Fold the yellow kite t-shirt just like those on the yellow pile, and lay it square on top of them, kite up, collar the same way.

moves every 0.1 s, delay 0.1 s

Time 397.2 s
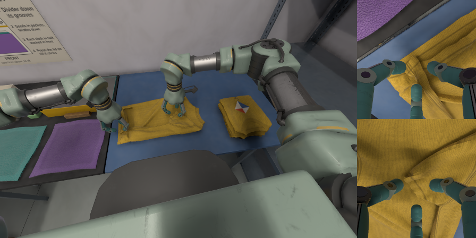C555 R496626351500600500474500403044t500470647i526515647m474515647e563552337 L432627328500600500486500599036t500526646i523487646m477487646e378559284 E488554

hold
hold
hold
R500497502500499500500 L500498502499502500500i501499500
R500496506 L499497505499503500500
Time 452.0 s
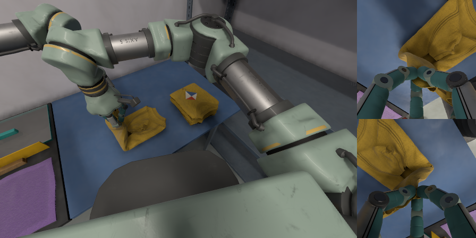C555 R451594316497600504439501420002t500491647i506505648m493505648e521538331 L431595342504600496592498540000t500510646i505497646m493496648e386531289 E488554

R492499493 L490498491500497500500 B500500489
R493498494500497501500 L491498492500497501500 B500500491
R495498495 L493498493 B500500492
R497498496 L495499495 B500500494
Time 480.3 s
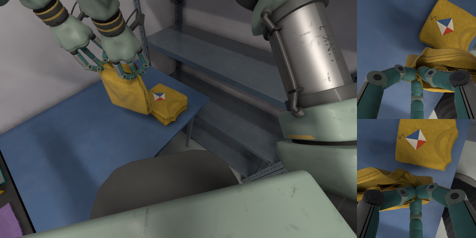C554 R467561342502596528553523418002t500490643i508502642m492503642e536500322 L436561353516596524592477533003t500511643i507497642m492496642e384515283 E488554

R507497518500489500500 L504497505501489500500
R508497519500488501500 L504498505500488500500
R507498519500488501500 L504498505500488500500
R507498520500487500500m525487481 L505498505500487501500
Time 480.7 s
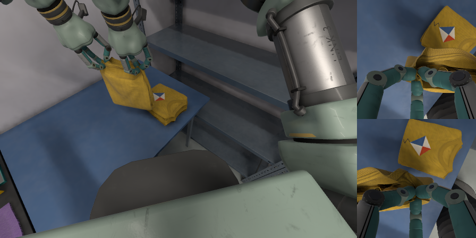C554 R469560348499596528563523426002t500490643i508502642m492503642e540501323 L436560355513596526587477544003t500511643i507497642m492496642e386514285 E488554

R507498521501487500500 L506498505500487501500
R507498521501487500500 L506498505500487501500
R507498521501487500500 L506498505500487500500
R507498521500487500500 L506498505500487500500
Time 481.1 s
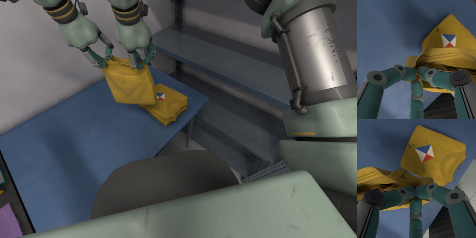C554 R471560354495596528572523434002t500490644i508502642m492503642e543503325 L437560356509596527581477554002t500511643i508497642m492496642e388513286 E488554

R506498521500486500500 L506498505500486500500
R505499521500486500500 L506499505500486500500
R505500521500486500500 L507499505500486500500
R505500521500486501500 L508499505501486500500
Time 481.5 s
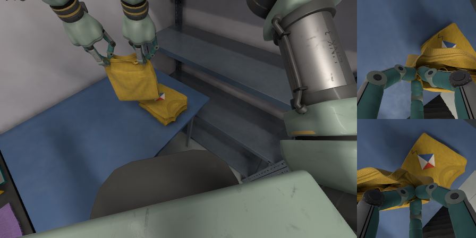C554 R472560362491596527582523447002t500490643i508502642m492503642e545505326 L439560359504596528571477567002t500511643i508497642m492496642e391513289 E488554

R505500521500486501500 L508500505501486500500
R504499520501486501500 L508500504500487500500
R503499520501487500500 L508500504500487500500
R503500520501487500500 L508500505500487500500
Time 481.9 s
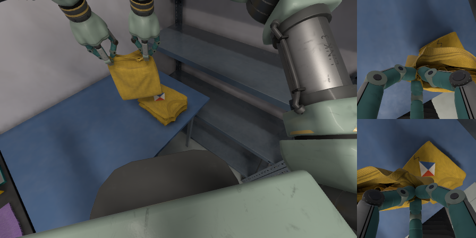C554 R473560369486596525589523460002t500490643i508502642m492503642e547507327 L441560361500596529560477577002t500511643i508497642m492496642e394512291 E488554

R503501520500487500500 L509500505500486500500
R503501519500487500500 L509501505500486500500
R503501519500487500500 L509501505500487500500
R502501518501487500500 L509501504500487501500
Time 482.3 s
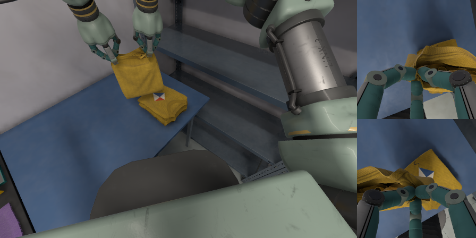C554 R474561375483596523594523473002t500490643i508502642m492503643e546510328 L443561362496596528547477585002t500511643i508497642m492496642e398511294 E488554

R502501517501487500500 L509501504500488500500
R502501517501487500500 L509501504500488500500
R502501516500488500500 L509501504500488500500
R501501515500489500500 L509501504500488500500
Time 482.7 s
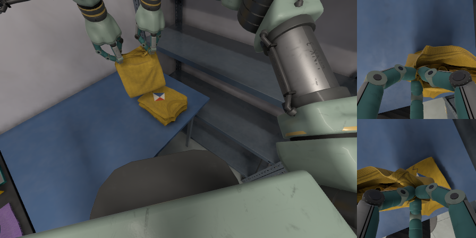C554 R478565388480596521596523486002t500490643i508502642m492503643e546516334 L448566371493596527536477590002t500511643i508497642m492496642e404515304 E488554

R500501514500489500500 L508501504501488500500
R500501514500489500500 L508501504501489500500
R500501513500490500500 L508501504500490500500
R500501512500490500500 L508501504500490500500
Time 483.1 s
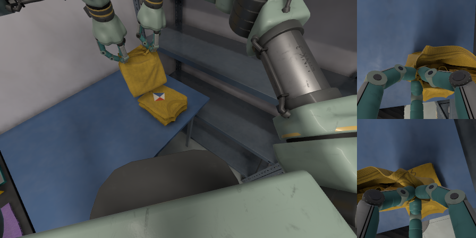C554 R478566393478596518597523498002t500490643i508502642m492503643e542519335 L451566373489596526524477594002t500511643i508497642m492496642e409515306 E488554

R501501512501491500500 L508501503500491500500
R501501510501491500500 L507501503500491500500
R501501509500492500500 L507500503500492500500
R500500508500493500500 L506500503500493500500
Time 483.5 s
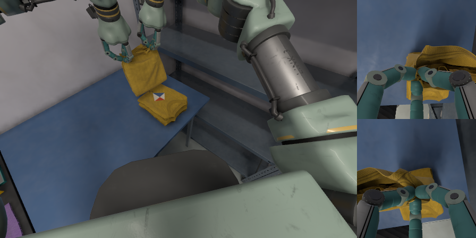C554 R477567398476596515597523509002t500490643i508502642m492503643e537521335 L453567374487596525514477596002t500511643i508497642m492496642e413515308 E488554

R500500507500493500500 L506500502500493500500
R500500505501494500500 L505500502500494500500
R501500502501495500500 L505500501500495500500
R502500500501496501500 L504500501500496500500
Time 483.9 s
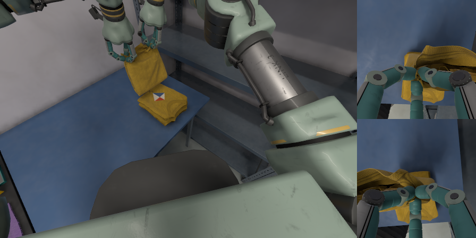C554 R477567401475596513596523515002t500490643i508502642m492503643e528524333 L455568375485596524507477597002t500511643i508497642m492496642e416515309 E488554

R502500498500497501500 L503499500500497501500
hold
hold
hold
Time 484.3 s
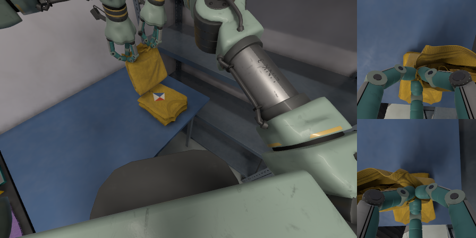C554 R477567402474596513595524520002t500490643i508502642m492503643e523525332 L456568376483596523503477597002t500511643i508497642m492496642e418515310 E488554

hold
L501499499
hold
hold
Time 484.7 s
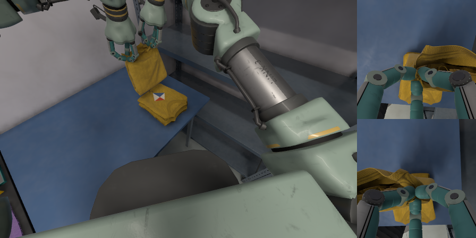C554 R477567402474596512595523520002t500490643i508502642m492503643e522526332 L456568376483596523503477597002t500511643i508497642m492496642e418515310 E488554

hold
hold
hold
R504500495 L500499498
R504501495
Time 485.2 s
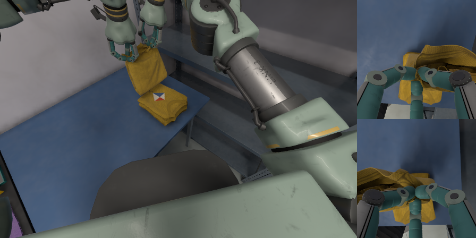C554 R477567402474596512595523520002t500490643i508502642m492503643e522526332 L456568376483596523503477597002t500511643i508497642m492496642e418515310 E488554

hold
hold
hold
hold
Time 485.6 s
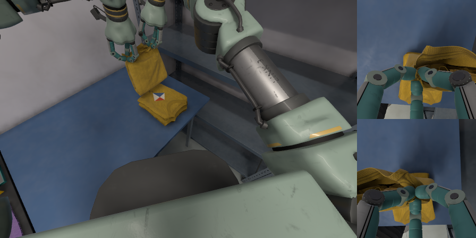C554 R477568402474596512595523520002t500490643i508502642m492503643e524526333 L456568376483596523503477597002t500511643i508497642m492496642e418515310 E488554

hold
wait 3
R502500495 L500499498501500500500
R502501496501499501500 L500499499501499501500
R501502496 L500500499502499502500
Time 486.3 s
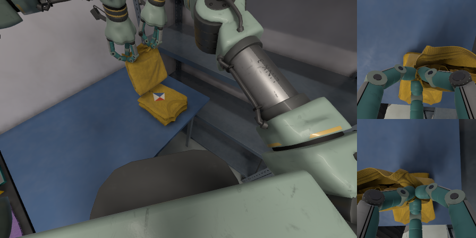C554 R477568402474596512595523520002t500490643i508502642m492503643e524526333 L455568376483596523503477597002t500511643i508497642m492496642e418515310 E488554

R501503497502499502500 L500500499502499502500
R500504497502499503500 L500501499502499503500
R499504497503499503500 L499501499502499503500
R499504497503499503500 L499501499503499503500
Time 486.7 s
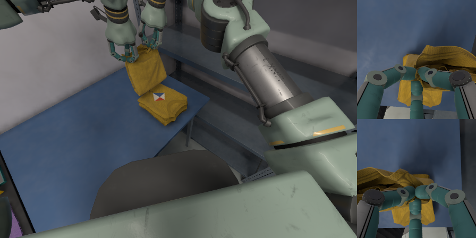C554 R477569403472595514595525521002t500490643i508502642m492503643e529525334 L455568376481595525502475597002t500511643i508497642m492496642e418515310 E488554

R498504497503499503500 L499501499503498503500
R498504498503498504500 L499501500503498503500
R498504498503498504500 L499501500503498504500
R498504499503498504500 L499502499503499504500
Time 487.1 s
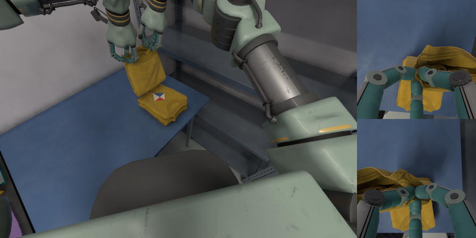C554 R476570403469594516594527523002t500490643i508502642m492503643e535526336 L454569376478594527502473596002t500511643i508497642m492496642e418515310 E488554

R498504499503498504500 L499502499503499504500
R497503499503499504500 L499502499503498504500
R497503499502499504500 L499501499503498503500
R498504499502499504500 L499501499503498503500
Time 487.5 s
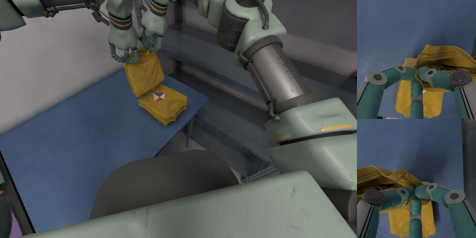C554 R474572403465592519592530526002t500490643i508502642m492503643e539527337 L454570377473592530501469595002t500511643i508497642m492496642e419515310 E488554

R498504499502498503500 L499501500502499503500
R498504499503498503500 L499501500502499503500
R498502499 L499501499502499503500
R499502498502499503500 L499501499502499503500
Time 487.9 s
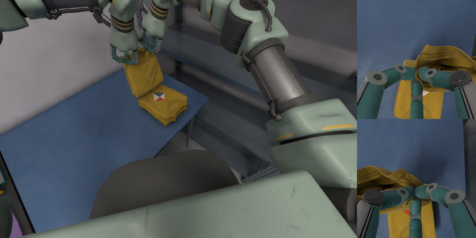C554 R473574404461590520590533529002t500490643i508502642m492503643e542529338 L453571377469590532501467594002t500511643i508497642m492496642e420514310 E488554

R499501498
R500501498 L500500499501499502500
R500500498501500501500
hold
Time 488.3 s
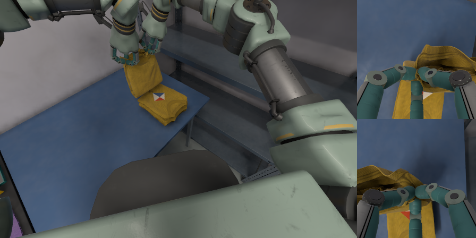C554 R473575404459589521589534530002t500490643i508502642m492503643e543530338 L453571377467588533501465594002t500511643i508497642m492496642e420514311 E488554

hold
R501499498
L500498498
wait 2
R499498498
hold
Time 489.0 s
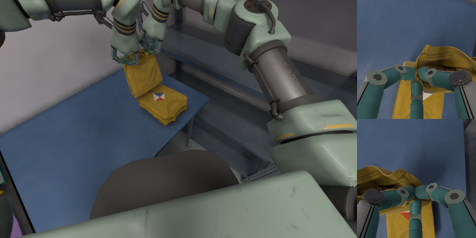C554 R473575404458588522589535530002t500490643i508502642m492503643e544530338 L453572377466588533500465594002t500511643i508497642m492496642e420514311 E488554

hold
hold
hold
hold
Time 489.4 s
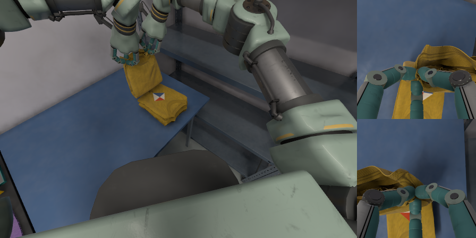C554 R472575404458588522589535530002t500490643i508502642m492503643e543530338 L453571377466588533500465594002t500511643i508497642m492496642e420514311 E488554

hold
R502500498 L501501498
R502503497 L502503497
R503505497 L503505497
R504506496 L503506497
R505506496 L504506496
